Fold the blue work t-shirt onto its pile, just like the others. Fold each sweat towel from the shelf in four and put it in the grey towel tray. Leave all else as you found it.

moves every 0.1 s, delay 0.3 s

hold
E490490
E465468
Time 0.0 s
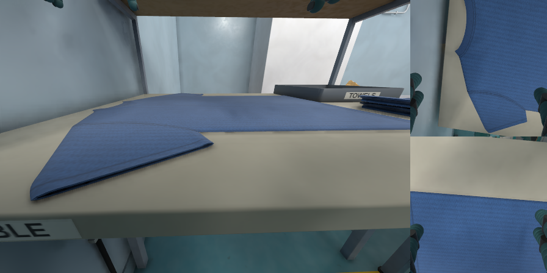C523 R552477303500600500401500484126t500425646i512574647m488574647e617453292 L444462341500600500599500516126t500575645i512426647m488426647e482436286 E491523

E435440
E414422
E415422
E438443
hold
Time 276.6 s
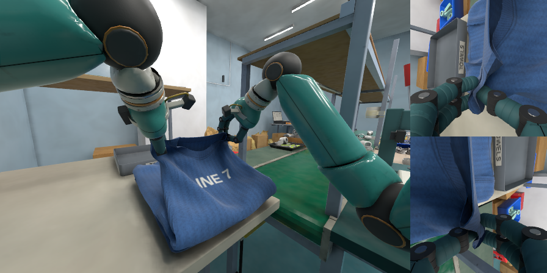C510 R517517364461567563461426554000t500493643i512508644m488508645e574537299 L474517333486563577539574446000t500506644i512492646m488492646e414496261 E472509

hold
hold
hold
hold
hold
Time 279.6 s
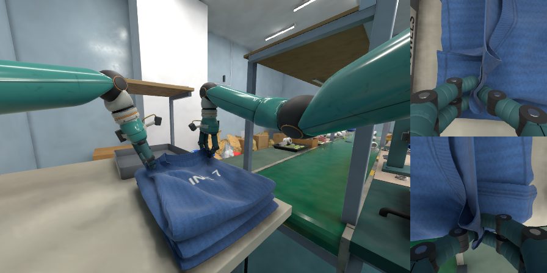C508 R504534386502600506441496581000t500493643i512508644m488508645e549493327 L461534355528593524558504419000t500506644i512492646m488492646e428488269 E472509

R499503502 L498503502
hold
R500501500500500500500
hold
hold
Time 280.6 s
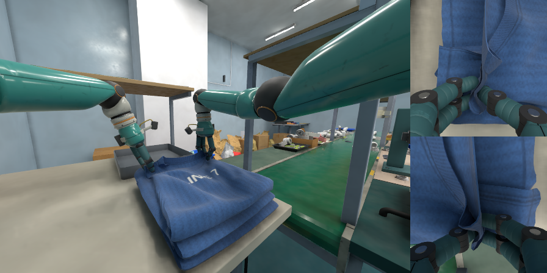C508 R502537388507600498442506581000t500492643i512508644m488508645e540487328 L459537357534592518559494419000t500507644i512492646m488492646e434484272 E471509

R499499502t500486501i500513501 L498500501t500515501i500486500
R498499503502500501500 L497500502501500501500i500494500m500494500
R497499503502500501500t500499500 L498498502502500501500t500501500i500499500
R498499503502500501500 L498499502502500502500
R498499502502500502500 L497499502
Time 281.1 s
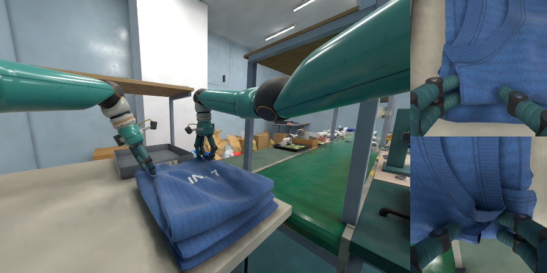C508 R502537389506600500441504581044t500469646i512530647m488530646e540487328 L458537358533593519559496419045t500532645i512469647m488470646e434484272 E471509

R499499502 L497498502502500501500
R499499503501500501500 L498499502502500501500
R497499503502500501500 L497500502502500501500
R498499502502500501500 L497499502502500501500
R499499503502500501500 L497499502501500501500
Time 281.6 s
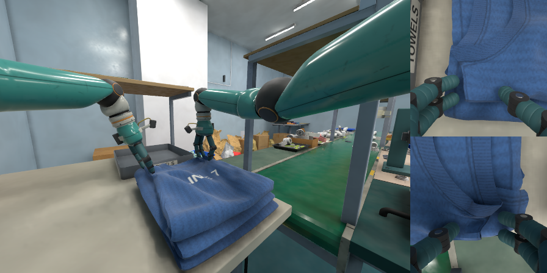C508 R501536390504600503441500581045t500469646i512531647m488531646e541488328 L457536359530593522559500419045t500532645i512470647m488470646e432484271 E471509

R498499503502500502500 L497499502501500501500
R498499503 L498499502502500502500
R499499502501500501500 L497499502502500502500
R498498502502500501500 L497499502502500501500
R498499503502500501500 L497499502502500501500
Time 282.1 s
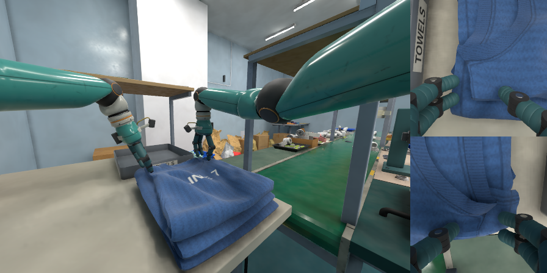C508 R500536392501600506442496581045t500469646i512531647m488531646e542488328 L455536360528593525559504419045t500532645i512470647m488470646e431485271 E471509

R498499503502500501500 L498499502
R498499503502500502500 L498498502501500501500
R498499504502501502500 L497498503502500502500
R497497505503500502500 L497497504504500503500
R496495505504500503500 L496496505504500503500
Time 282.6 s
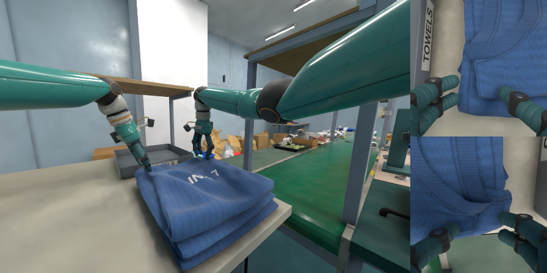C508 R498535393499600510442492581045t500469646i512531647m488531646e542489328 L454535361526592528559508419045t500532645i512470647m488470646e430485270 E472509

R496494505504500503500 L495495505504500503500
R497494505504500503500 L496493506504500503500
R496493506504500503500 L496493506504500503500
R496493506504500503500 L496492505504500503500
R496492505504500502500 L497493504504500502500
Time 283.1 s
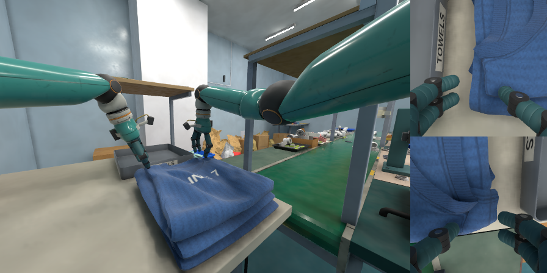C508 R496532396494599516442483580045t500469646i512531647m488531646e544489328 L451533364521591535558517420045t500532645i512470647m488470646e428484270 E471509

R498494503503500501500 L498495504503500502500
R499495502502500502500 L498495503
R500492501502500502500 L499491501502500501500
R501488500503500502500 L500487499503500502500
R501483498504500502500 L501484497504500503500
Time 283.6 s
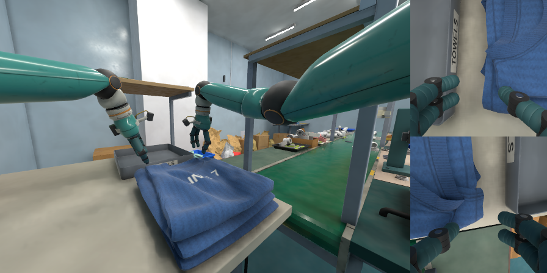C508 R495529399490597522444476579045t500469646i512531647m488531646e545490328 L450529366517590540557524421045t500532645i512470647m488470646e427484270 E472509

R503481496504500503500 L503481496504500503500e487496496
R504480494504500503500 L504480494504500503500e486495495
R505480493504500503500 L506480493504500503500
R505482492504500503500 L506482493504500503500
R505487493503500502500 L505486493503500502500
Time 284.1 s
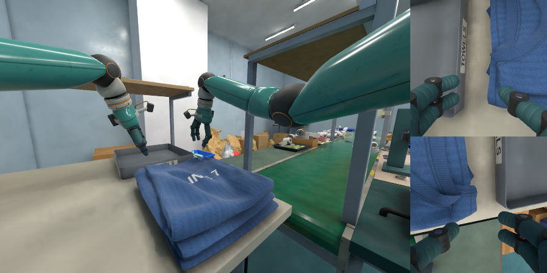C508 R496520397486595529445468577045t500469646i512531647m488531646e552491328 L451520365513588546556532423045t500532645i512470647m488470646e421482268 E472509

R503492496 L503492496
hold
L500500500500500500500
hold
hold
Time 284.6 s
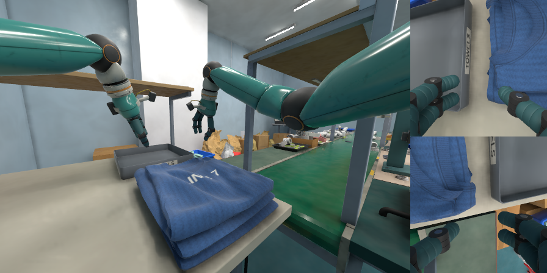C508 R498514395483593533446463575045t500469646i512531647m488531646e556492328 L452514362510586550555537425045t500532645i512470647m488470646e418481266 E471509

R498495495501500502500t500496500i500504500m500504500 L500494494501500501500t500504500i500495500m500495500
R497489489502499504500t500487500i500512500m500512500 L500488488502500502500t500513500i500487500m500487500
R496484484504499505500t500480500i500520500m500520500 L501482482503499504500t500520500i500479500m500480500
R494481480504499506500t500475500i500525500m500525500 L501477477503499504500t500524500i500475500m500475500
R492476477504498507500t500475499i500525499m500523500 L501472473504499505500t500527500i500474500m500477500
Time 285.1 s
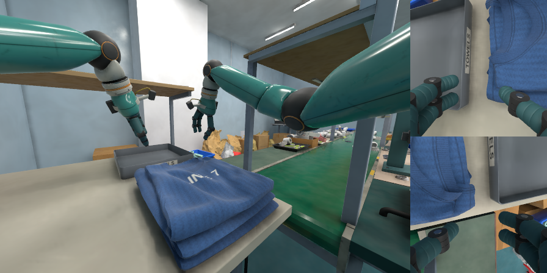C508 R497511392480592534446460575053t500464646i512535647m488535646e558493328 L453511360509585551554539426054t500536646i512465647m488465646e415481265 E471509

R491472475505498508500t500483500i500519499m500519500 L499469471504499506500t500518500m500482500
R489469473506498508500t500490499 L496466470504499506500
R487467474506497509500t500495500e509495501 L492463471505499507500i500497499e482481489
R484466476506497510500e509489503 L487463475505499507500t500501500e483478489
R483465479506498509500t500499500e501490503 L483462479504499506500
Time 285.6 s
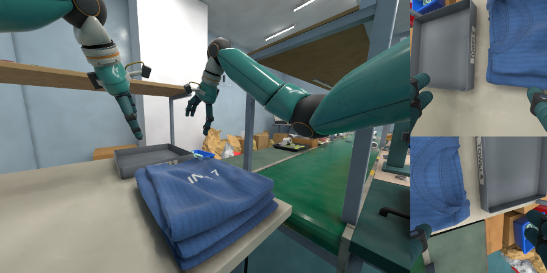C508 R492497380467584542451446568117t500433646i512567647m488567647e562497327 L452495346499581558551550430118t500568646i512433647m488434647e406477260 E472509

R481465482505498507500e490487505 L479463482503499504500
R478463484503498505500e490477507 L476463483503499504500
R478463485502498504500e488473507 L474464483503500504500
R479462485503498504500e484474506 L474462483503500503500
R478463485503498504500e486471505 L472463483503499503500
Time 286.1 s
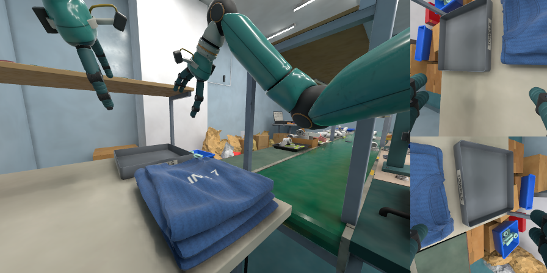C508 R481476368453573549457433560120t500431645i512568647m488568647e561489329 L440473333490575565546562436120t500569646i512432646m488432647e397466253 E472509

R478462486503499504500e485469504 L471463482503499504500
R479461487503499504500 L470463482503499504500
R478463486502498504500 L469465483503499503500
R477462487503498504500 L469464484503499503500
R477462487503499504500 L469465484503499504500
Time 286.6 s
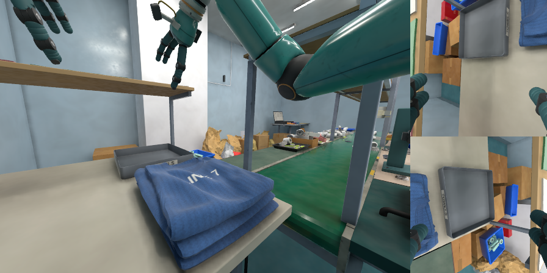C508 R470457361447568551460427556120t500431645i512568647m488568647e552473332 L426455325485571569543568440120t500569646i512432646m488432647e390457244 E471509

R478463487503499504500 L470465485504499504500
R478464488503499504500 L470466486503499503500
R476465491 L468467489502499503500
R474466494501499501500 L466468493502498503500
R472468498 L465471498502498503500
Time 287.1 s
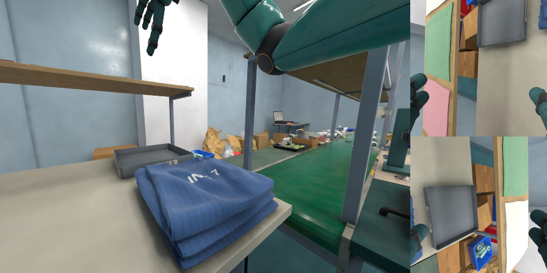C508 R458437354441561553464422551120t500431645i512568647m488568647e539460330 L409435317480565573539574445120t500569646i512432646m488432647e385449234 E471509

R472471502 L466473501502498503500
R474475504 L469477503502498503500
R477479504 L473480504
R482483504 L479484503501499502500
R487487503 L484488502501499502500
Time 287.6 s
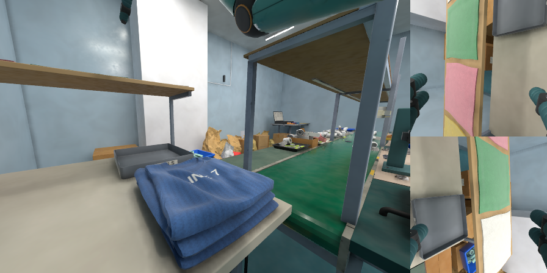C508 R443420353441561553464421550120t500431645i512568647m488568647e525443322 L391420316474562574537577449120t500569646i512432646m488432647e385442230 E472509

R493493502 L491494501
hold
hold
hold
B502502505
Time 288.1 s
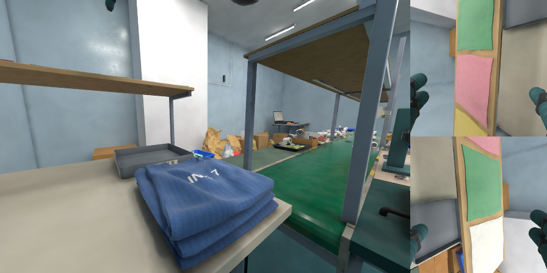C508 R437414355441560553464421550120t500431645i512568647m488568647e520437317 L384415317472560575536579450120t500569646i512432646m488432647e386439230 E472509

B506509518
B512517534
L495502500 B515522543
B514520539
B509512524
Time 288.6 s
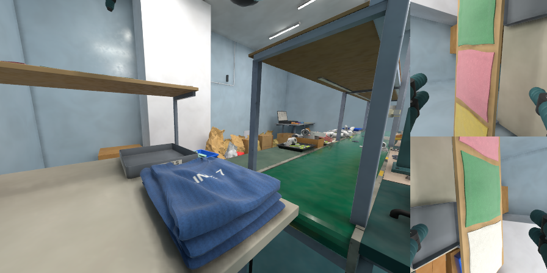C508 R431414353439560551463421549120t500431645i512568647m488568647e513437317 L378414313470560574537579451120t500569646i512432646m488432647e382439227 E471509

hold
hold
hold
hold
hold
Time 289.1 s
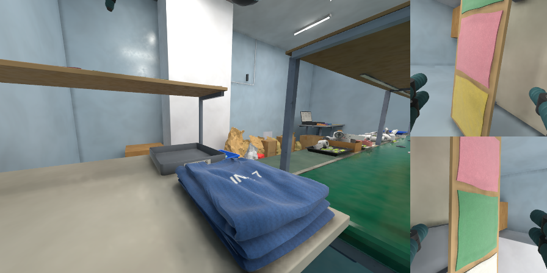C509 R437418351441560554465421550120t500431645i512568647m488568647e519440313 L383418314473560575536579450120t500569646i512432646m488432647e384443227 E471509

hold
hold
hold
hold
hold
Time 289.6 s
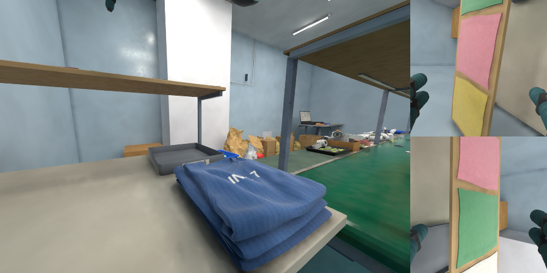C509 R438417349440560553464421550120t500431645i512568647m488568647e521439312 L385417311472560575536579450120t500569646i512432646m488432647e387442225 E472509

R506505500501501501500t500509500i500491500m500492500 L506505503501500501500t500491500i500509500m500508500
R512511500503502502500t500513500i500488500m500489500 L514510507503501502500t500487500i500512500m500511500
R518518501505502502500i500488500m500489500 L521517512504502503500i500512500m500511499
R522523502506503503500t500507500i500488500m500489500 L526520515505502504500t500493499i500512500m500510499
R524527503506504504500t500504500i500495500m500490500 L529524517506502505500t500496500i500505500m500504500
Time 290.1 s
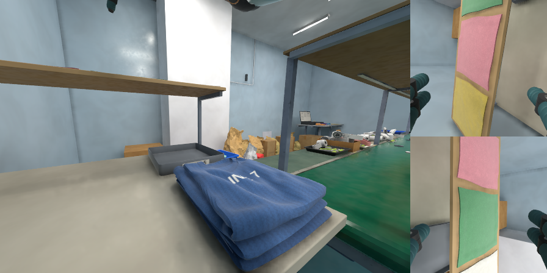C509 R440419349440558555466419548105t500438646i512560647m488561647e523443314 L387419312472558576535580452105t500562646i512440647m488439647e386444225 E472509

R524528505507504504500t500504500i500495500m500496500 L530526517506502505500t500496500i500505500m500506500
R523528506507503503500t500506500i500497500m500496500 L529528517506502505500t500494500i500503500m500505500
R522529507506503503500t500498500i500496500m500498500 L529528518507502505500t500501500i500505500
R521529508506504504500t500503501i500492500m500492500 L528528518507502504500t500501500i500502500
R520529508507504504500t500503500i500499500m500499500 L527529517506502504500t500499500
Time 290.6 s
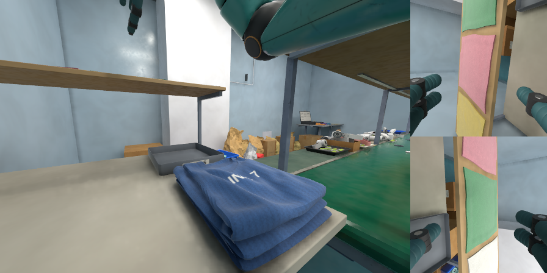C509 R453433351440546565475412539085t500448646i512550647m488550647e537461324 L402432321469547583526588460085t500553646i512450646m488450646e385454229 E472509

R520530509508504503500t500507500i500496500m500496500 L526530517506502505500t500493500i500505500m500505500e504518510
R519530510507503503500t500502499i500503500m500502500 L526530518507502505500t500496499i500499500m500500501e505519510
R517530512507502504500 L525531519507501505500i500499500m500499500
R515530515507501504500 L523532520507500505500m500498500
R513530517507501503500 L520531520508499504500
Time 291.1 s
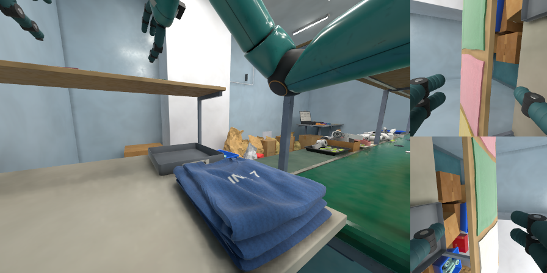C509 R464448356442533574484406529076t500452646i512545647m488545647e552479326 L417447331469533589517594470077t500549646i512454646m488454647e387464234 E471509

R511527516507501503500 L517528519507499504500
R508522513506500503500e521518494 L513523515505500503500
R505516510504500502500 L509517511504500502500t500500501
R503508505 L504509506
L502503502501500501500
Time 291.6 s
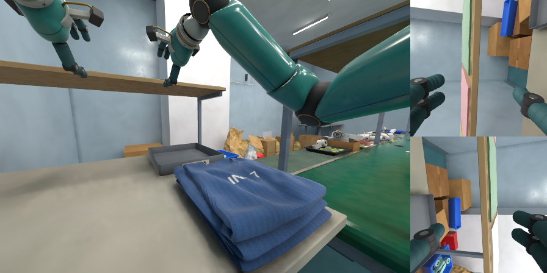C509 R470463364441519578491402517079t500451645i512548647m488547647e567494323 L427463341466520592510598482080t500549645i512453646m488452647e393477242 E472509

R500500500 L500500500
R500501500500500500500
R499501501 L499500501
R497501505 L497501505e499497500
R494501510 L494501510e501497501
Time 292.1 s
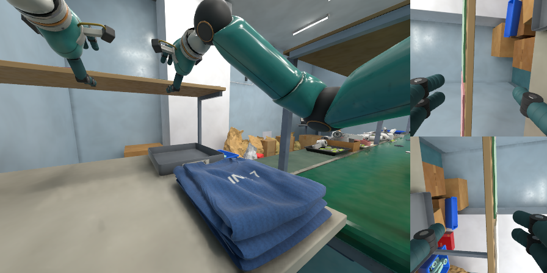C509 R471465366441518579491402516079t500451645i512548647m488547647e569495322 L428465343466517592508598485080t500549646i512453646m488452647e394479243 E472509

R491501516 L492502516e503499503
R489500520 L491503520e504500505
R487503522 L489504523e505501506
R487502522 L489502523e506500506
R487501523 L488502523e506499506
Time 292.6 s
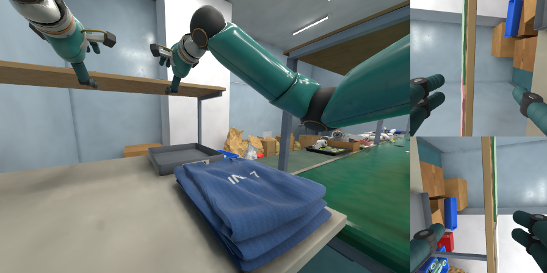C509 R467465372441518579491402516079t500451645i512548647m488547647e565495323 L425466349465517592508598484080t500549646i512453646m488452647e395479244 E472509

R488502523 L487503523e506499506
R488503523500500501500 L487503524e507499507
R488501524 L488501524e508497508
R487503524 L488502523
R488501523 L488502523
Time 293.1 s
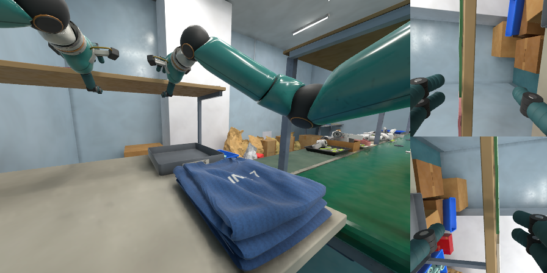C509 R460466385441517579492402515079t500451645i512548647m488547647e558493324 L418467362466517592508598485080t500549646i512453646m488452647e399478248 E472509

R489503522 L487503521
R490504520 L489504519
R492507515 L492507514
R495508509 L495509509
R498506505 L497506505
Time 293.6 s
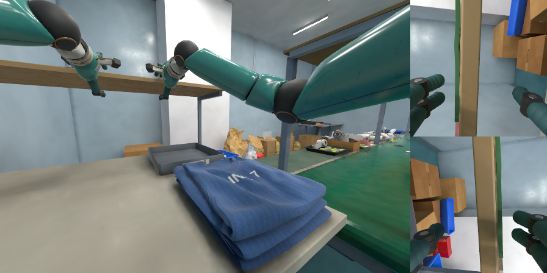C509 R453467397441517579492402515079t500451645i512548647m488547647e550490324 L412468374466517592508598485080t500549646i512453646m488452647e404477253 E471509

hold
hold
hold
hold
R500501500 L500501500
L500502500
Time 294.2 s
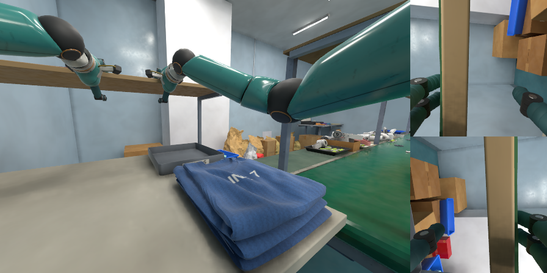C509 R452470400441517579492402515079t500451645i512548647m488547647e548490324 L410471377466517592508598485080t500549646i512453646m488452647e406477254 E472509

R500501500 L500502500
R500502500 L500502500
L500502500
R500502500 L500502500
L500502500
L500502500
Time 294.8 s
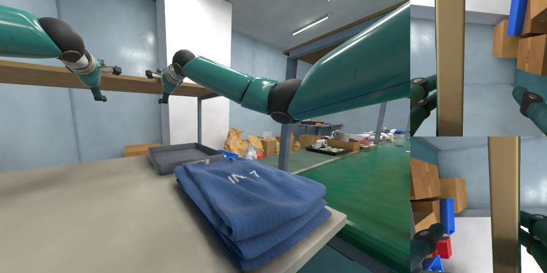C509 R452470400441517579492401515080t500451645i512548647m488548647e548491324 L410472377466517592508598485081t500549646i512452646m488451646e406478254 E471509

R500501499 L501502499m500502500
R501501497m500498499 L502502497
R502501495i500499500 L502501495m500503500
R503501494 L503501494i500503500m500504500
R504500494m500497500 L504501494
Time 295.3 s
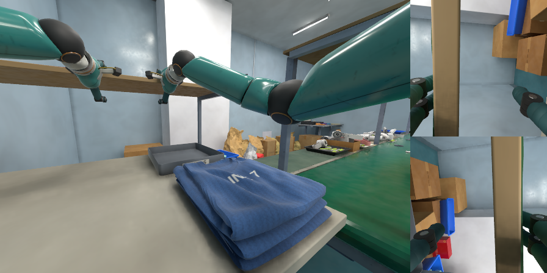C509 R452471399441517579492402515081t500451645i512549647m488550647e549491324 L411472376466517592508598485082t500549646i512450646m488450646e405479254 E472509

R504501493i500498500 L504501493i500504501m500505501
R504501492m500496500 L504501492
R505501492 L504502492i500505501m500506501
R505501492m500496501 L504502492i500505500m500506500
R504501493i500497500m500495501 L504501492
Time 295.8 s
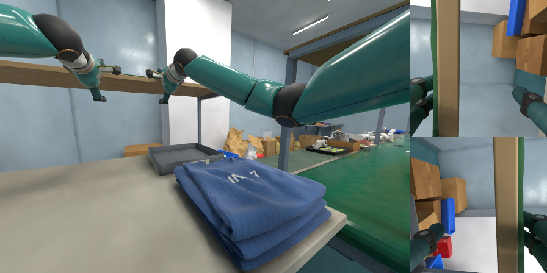C509 R454471395441517579492401515081t500451645i512549647m488550646e552493323 L413472373466517592508599485082t500549646i512450647m488450647e403480252 E471509

R504501493 L505501492
R504500492 L505502492i500505500m500506500
R504501492m500494500 L504502492i500505500m500506500
R504501492i500497500 L504502492m500507500
R504501493i500497500 L503502493i500506499
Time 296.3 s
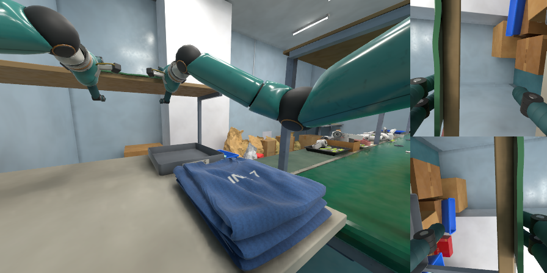C509 R456471391441517579492401515081t500451645i512549647m488549647e555495323 L415472368466517592508599485081t500549646i512451647m488451647e402481250 E472509

R504501494m500494500 L503502494m500507499
R503501496 L503502495
R502501497i500497500 L502502496
Rm500494500 L501502498i500505500
Lm500506500
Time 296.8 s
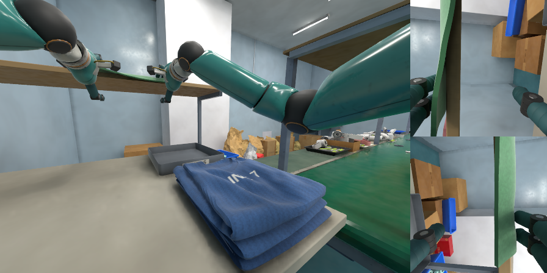C509 R459471387441517579492401515080t500451645i512548647m488549647e557496323 L417472365466517592508599485080t500549646i512452646m488452646e400482249 E472509

hold
Li500504501
Rt500502500i500496500 L500502500t500497500m500504501
R499498500t500504500m500496500 L500499500t500496500i500505501m500505501
R499495500t500502500 L500496500t500497499i500504500
R500495499t500503500i500496500m500495500 L500495499t500497500i500504500m500505500
R501496498t500503500i500497500m500497500 L501496498t500499500i500502500m500502500
R502496497t500501500i500497500m500497500 L502497497t500493500i500505500m500505500
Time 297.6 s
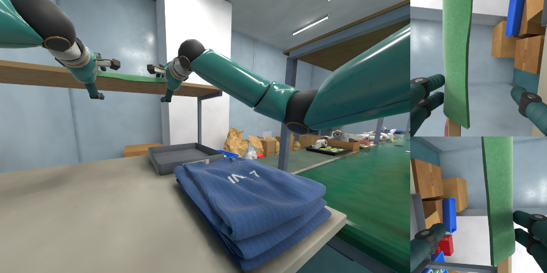C509 R459469387441517579492402516074t500454645i512545646m488546647e557496323 L417471364466517592508598485074t500546645i512455647m488455647e400482249 E471509

R502497497t500505500i500495500m500495500 L502497496t500496500
R502497497i500495500m500495500 L502497496t500496500i500505500m500505500
R501498497t500505500i500495500m500495500 L502498497t500495500i500505500m500505500
R501498497t500505500i500495500m500495500 L502498497i500505500m500505500
R502498498t500505500i500495500m500495500 L502498497t500498500i500502500m500502500
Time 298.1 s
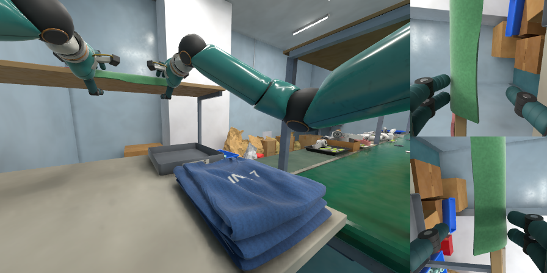C509 R460468385441517579492402515065t500458645i512540646m488541647e557495323 L418469362466517592508598485064t500541646i512460647m488460647e399481248 E471509

R501497499t500505500i500495500m500495500 L501498498t500493499i500506499m500506499
R500498499t500505500i500495500m500495500 L500498499t500495500i500505500m500505500
R500498500t500505500i500495500m500495500 L500497500t500495500i500505500m500505500
R500498500t500502500i500499500m500498500 L500498500t500496500i500505500m500505500
R500497500t500507499i500495499m500494499 L500498500t500496500i500505500m500505500
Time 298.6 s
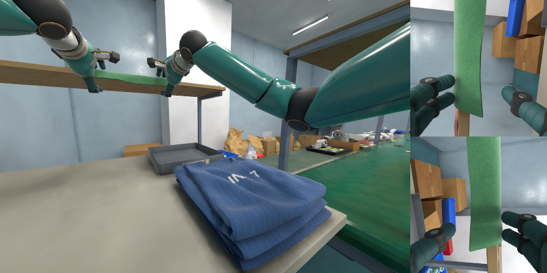C509 R460467384441517579492402515051t500466645i512533647m488534647e558495323 L419468361466517592508598485049t500533645i512467646m488467646e399481248 E471509

R500498500t500505500i500495500m500495500 L500498500i500502500m500503500
R500498500m500495500 L500497500t500492498i500506499m500506499
R500498500t500504500i500496500m500496500 L500498500t500495500i500505500m500505500
R500498500t500504500i500495500m500495500 L500498500m500505500
R500498500t500504500m500495500 Lt500497501i500504500m500504500
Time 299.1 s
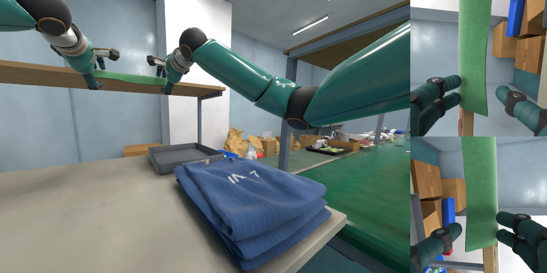C509 R460465384441517579492402515037t500473645i512527646m488527647e558494323 L419466361466517592508598485037t500527645i512473646m488473646e399480248 E472509

R500498500t500504500i500496500m500495500 L500498500t500496500i500504500m500505500
R500498500t500504500i500496500m500495500 L500498501t500496500i500504500m500505500
R500498501t500504500i500496500m500495500 L500497501t500496500i500504500m500504500
R500498501t500504500i500496500m500495500 L500498500t500496500i500504500m500505500
R500497500t500504500i500496500m500495500 L500498500t500496500i500504500m500505500
